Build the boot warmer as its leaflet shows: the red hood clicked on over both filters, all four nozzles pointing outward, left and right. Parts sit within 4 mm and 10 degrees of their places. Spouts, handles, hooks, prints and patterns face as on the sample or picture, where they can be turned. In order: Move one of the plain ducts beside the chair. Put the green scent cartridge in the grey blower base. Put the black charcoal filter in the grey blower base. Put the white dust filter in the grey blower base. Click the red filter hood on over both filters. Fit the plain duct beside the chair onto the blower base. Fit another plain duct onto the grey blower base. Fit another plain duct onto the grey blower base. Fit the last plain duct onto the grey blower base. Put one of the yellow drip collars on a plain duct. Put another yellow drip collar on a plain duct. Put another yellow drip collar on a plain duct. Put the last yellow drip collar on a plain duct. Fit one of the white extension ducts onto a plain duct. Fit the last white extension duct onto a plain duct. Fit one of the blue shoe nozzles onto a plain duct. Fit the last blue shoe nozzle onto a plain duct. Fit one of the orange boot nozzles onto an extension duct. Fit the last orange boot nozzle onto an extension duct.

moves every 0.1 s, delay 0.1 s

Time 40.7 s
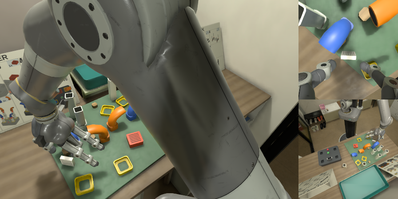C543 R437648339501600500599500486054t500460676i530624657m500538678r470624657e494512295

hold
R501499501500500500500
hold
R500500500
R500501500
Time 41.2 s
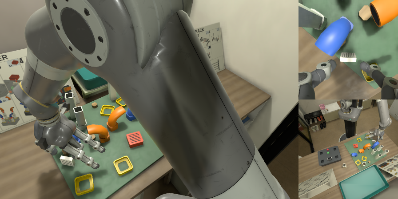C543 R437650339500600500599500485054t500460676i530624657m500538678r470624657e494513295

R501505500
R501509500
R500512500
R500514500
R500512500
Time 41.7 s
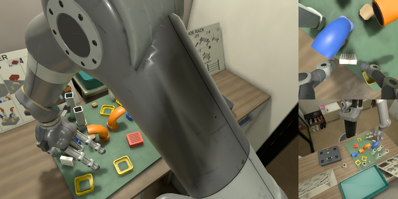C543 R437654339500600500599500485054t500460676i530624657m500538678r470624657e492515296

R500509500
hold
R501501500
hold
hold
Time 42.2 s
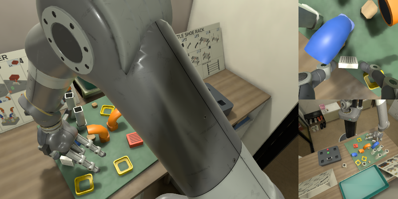C543 R438657339500600500599500485054t500460676i530624657m500538678r470624657e491516297

Rt500504500m500496500
Rt500510500m500495500
Rm500495500
Rt500505500m500495500
Rt500499500m500499500
Rt500502500i500499501m500494499r500499501
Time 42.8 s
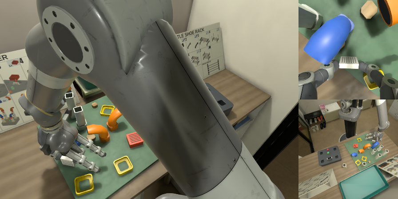C543 R438657339500600500599500485043t500467676i530624657m500533678r470624657e491516297

Rt500505499i500493506m500490498r500493506
Rt500508498m500488497
Ri500492506r500492506
Rt500509498i500492506m500488497r500492506
Ri500492506r500492506
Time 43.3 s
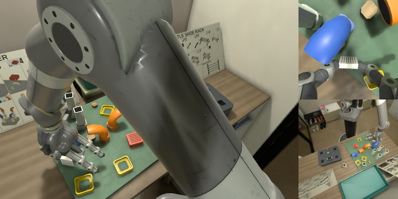C543 R438657339500600500599500485041t500468676i530616664m500531678r470616664e491516297

Ri500492505r500492505
Ri500492505r500492505
R500498500i500492505r500492505
R500492500i500492505r500492505
R500484499i500492505r500492504
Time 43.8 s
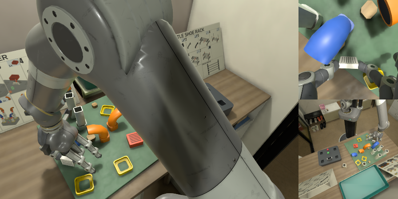C543 R437656339500600500599500485040t500468676i530603672m500531678r470603672e492516297

R501474499
R501466500
R504459502i500499500r500496502
R509455506500499499500
R521460514500498500500
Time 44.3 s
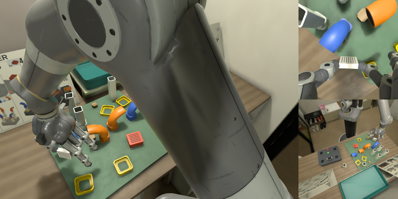C543 R439639339500600500599500485040t500468676i530598676m500531678r470596676e501507291

R534470522499497500500i500498500
R542481527499495499500
R544488530500494499500i500497501
R545492529500494500500
R546494529500494500500
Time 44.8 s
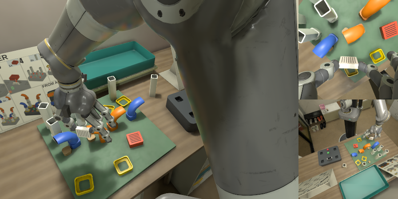C543 R461626355500600500600500495040t500468676i530595676m500531678r470594677e514500294

R546496530500494500500
R546499530500494499500
R545500530500493499500
R545500530500493500500
R546500530500493500500
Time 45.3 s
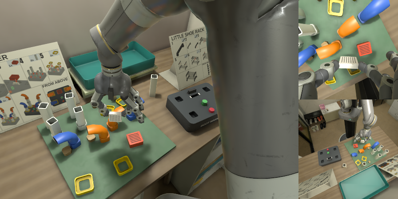C543 R483625371500600500600500507040t500468676i530594676m500531678r470594677e523500300

R546501529500493499500
R546502529501492499500
R546502530501492500500
R546502530500493500500
R546502529500493499500
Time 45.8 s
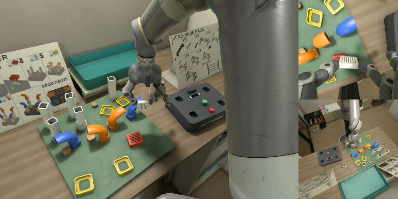C543 R508626388500600500598500521040t500468676i530594676m500531678r470594677e530502309

R545502529501492499500
R546502530501492500500
R546503530500493500500
R546504530500494500500
R545505529501494500500
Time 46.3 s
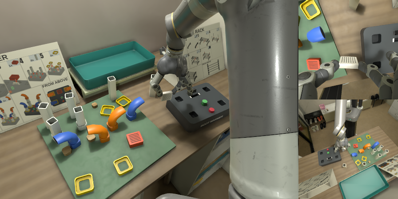C543 R533627405500600500594500535040t500468676i530594676m500531678r470594677e538509322

R545505529501494500500
R545506529500494499500
R545508529500494499500
R543511528501495500500
R539513525501496500500
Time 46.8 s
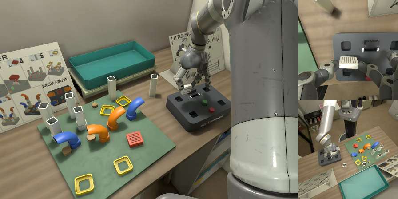C543 R557631423501600500589500546040t500468676i530594676m500531678r470594677e548520336

R531516520501497500500
R521519514501498500500
R511518507
R503514502
R500508500
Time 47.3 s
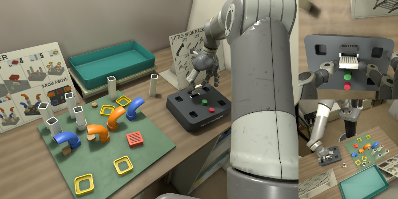C543 R570640431500600500587500550040t500468676i530594676m500531678r470594677e554530343

hold
hold
hold
R500501500
R500503500
R500505500
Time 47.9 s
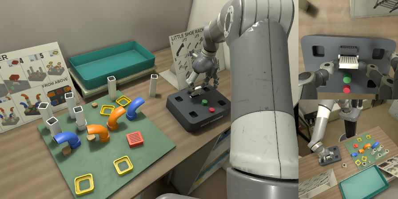C543 R570642431500600501587499550040t500468676i530594676m500531678r470594677e553530343

R500505500
R500505500
R500506500
R500506500
R500505500
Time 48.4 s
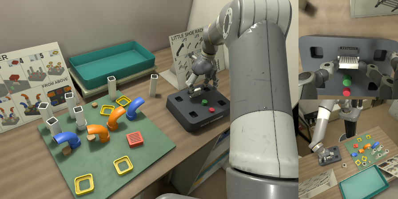C543 R570645431500600501587499550040t500468676i530594676m500531678r470594677e554531344

R500505499
R500505499
R500505500
R500505500
R500505500
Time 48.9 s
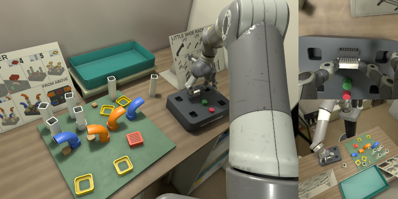C543 R570648431500600501587499550040t500468676i530594676m500531678r470594677e554532345

R500505500
R500505500
hold
hold
hold
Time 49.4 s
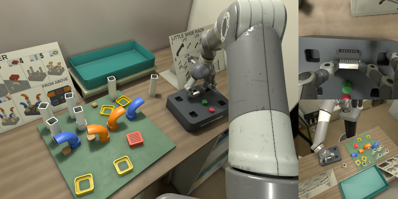C543 R570650431500600501587499550040t500468676i530594676m500531678r470594677e554533346

hold
Rt500505499m500493499
Rt500501500m500499500
Rt500499500m500501500
R500499499t500497500m500502500
R500494500t500496500m500503500
R500488500t500492500i500507497m500507500r500507497
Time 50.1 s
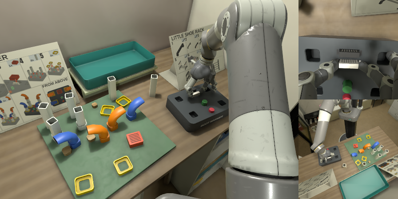C543 R569649431500600501587499550046t500465676i530594676m500534678r470594677e554533345

R497480497t500487500i500516491m500511500r500517491
R493475494t500489500i500517491r500523486
R482478485499501500500i500516490r500519487
R471484477i500514490r500512491
R463491471498502499500i500512491r500508493e484477480
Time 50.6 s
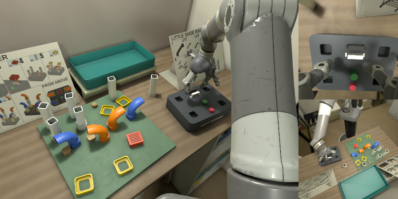C543 R560638423500600500588499548068t500453676i530618663m500545678r470620661e549523338

R461496468497502499500i500509493r500505495e483479481
R461500468497502499500r500504497
R460502468497502499500
R459504468497502499500
R460505468497503500500
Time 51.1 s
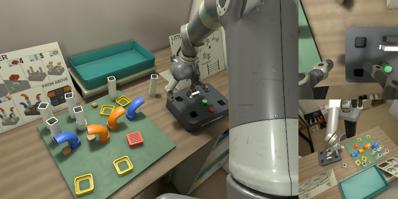C543 R541639406503600496589499545069t500453676i530625657m500545678r470625657e539513327

R461506468497503500500
R461506468497502499500
R460507468497502499500
R460508468497503499500
R461509468497502499500
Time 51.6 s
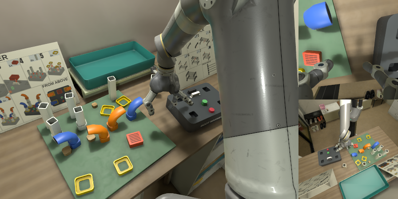C543 R519642387504600491592500540069t500453676i530625657m500545678r470625657e530509320

R461510469497502500500
R463512471498502500500
R467514473498501499500
R473515477
R479515483499501500500
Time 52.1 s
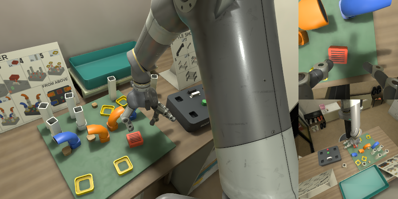C543 R501649371506599488593499538069t500453676i530625657m500545678r470625657e520509316

R487514490
R494512495
R498507498
hold
hold
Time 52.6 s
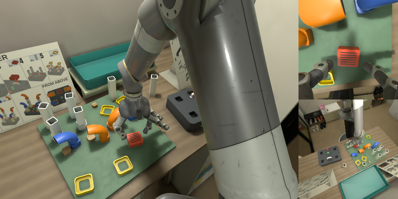C543 R497655368505599487593500537069t500453676i530625657m500545678r470625657e518511317

hold
R500500500
R500503500
R500508500
R500513500
R500516500
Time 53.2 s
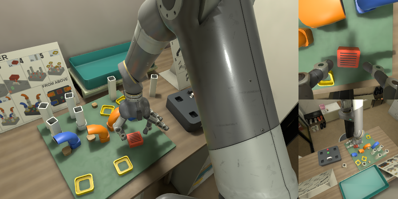C543 R497658368505599487593500537069t500453676i530625657m500545678r470625657e517513319

R500516500
R500512500
R500507500
R500503500
hold
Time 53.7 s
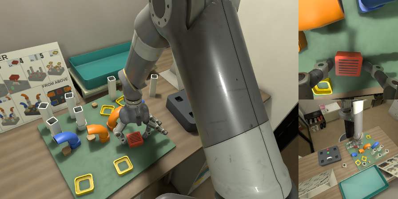C543 R497664368505599487593500537069t500453676i530625657m500545678r470625657e515516322

hold
hold
Rt500505500m500495500
hold
Rt500505500m500495500
Rt500505500m500494500
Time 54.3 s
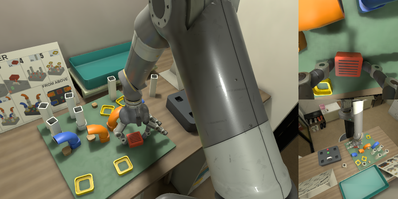C543 R497664368505599487593500537061t500457676i530625657m500541678r470625657e515516322

Rt500505500m500494500
Rt500505500m500499500
Rt500503499m500495498r500499501
Rt500506498i500496503m500489497r500495504
Rt500508498i500492507m500484496r500493506
Ri500492506m500486497r500493506
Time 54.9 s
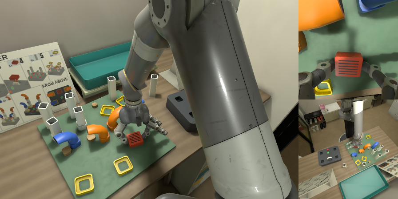C543 R497664368505599487593500537055t500459676i530622659m500538678r470622660e515516322

Rt500509498i500492506m500486497r500492506
Ri500492506r500492506
Ri500492505r500492506
Ri500492505r500492505
Ri500492505r500493505
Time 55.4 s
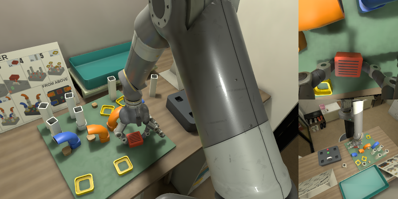C543 R497664368505599487593500537055t500460675i530609669m500538678r470611668e515516322

R500496500i500492505r500496502
R500490500i500492504r500496502
R502483501r500501499
R504476503
R511473509i500496502
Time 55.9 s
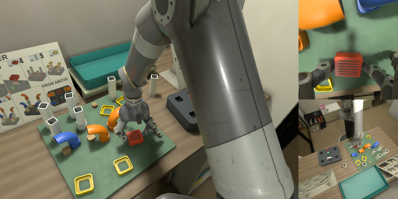C543 R498656369505599487593500537055t500460675i530598675m500538678r470602674e517512318

R522474519500499500500
R531478527500498500500
R537482531499498500500
R538485533499498500500
R538488534500498500500
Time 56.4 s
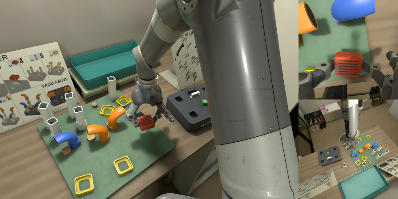C543 R512645382505599487592500539055t500460675i530595676m500538678r470603673e526510320

R539490534500498500500
R540491534500498500500
R540492534501497500500
R539492534501497500500
R539493534500498500500
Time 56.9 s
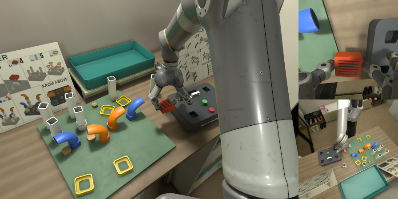C543 R535640403506599488590501544055t500460675i530595677m500538678r470603673e535516330

R539495535500498500500
R540496535501497500500
R540496534501497500500
R538498533
R536501532501498499500
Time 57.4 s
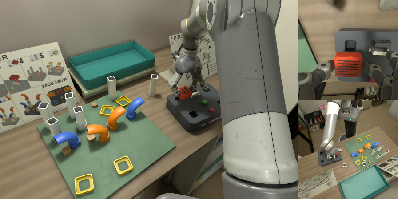C543 R554637421506599488588501548055t500460675i530595677m500538678r470603673e544528342

R532505528
R526509522500499500500
R517512515
R508513508
R502509502
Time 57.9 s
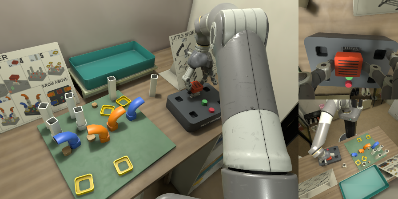C543 R568642434506599487587501550055t500460675i530595677m500538678r470603673e551542350

R501504500
R501500500501500500500
hold
hold
hold
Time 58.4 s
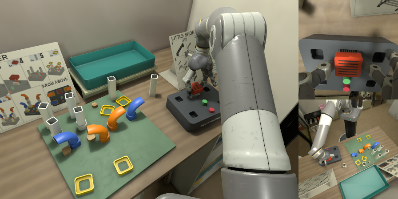C543 R568643434506599488587501550055t500460675i530595677m500538678r470603673e551542350

hold
R500502500
R500504500
R500505500
R500505500
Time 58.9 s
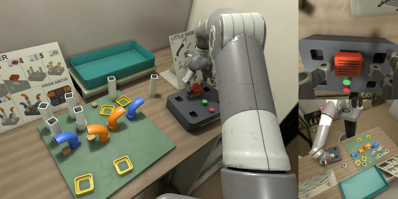C543 R568645434506599488587501550055t500460675i530595677m500538678r470603673e551542351

R500505500
R500505500
R500505500
R500505499
R500505499
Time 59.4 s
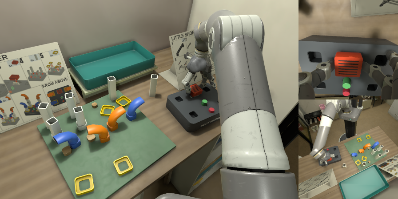C543 R568648434506599488587500550055t500460675i530595677m500538678r470603673e551543351

R500504500
R500504500
R500504500
R500503500
hold
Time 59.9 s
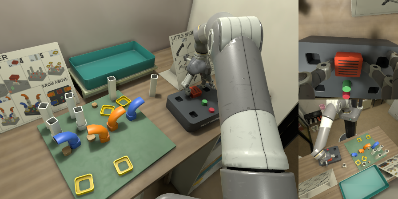C543 R568650434506599488587500550054t500460675i530595677m500538678r470603673e551544352

hold
R500501500t500515497i500503498m500476494r500507496
R500502500t500524494m500464489
R500504500t500525493i500502499m500462487r500505497
R500506500t500526493i500499500m500462487r500501499
R500508500i500498501
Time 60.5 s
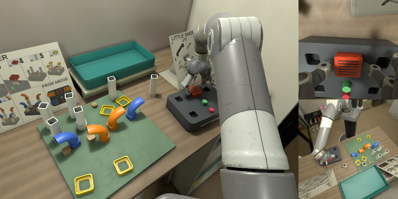C543 R568650434506599489587500550053t500461675i530597675m500537677r470609669e551545352

R500511500
R500513500
R500515500
R500516500
R500516499
